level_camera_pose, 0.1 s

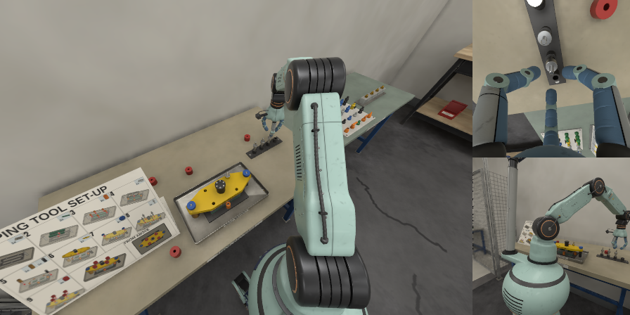R 181 581 668, 0 100 1, 13 -1 99, 36, tips 0 -26 147, 23 13 146, -23 13 147. Base. Camera 694, 0 77 64, 100 0 0
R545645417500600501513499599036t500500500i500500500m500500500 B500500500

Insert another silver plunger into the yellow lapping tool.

R545650417501600501513499599030t500504499i495498499m505497498
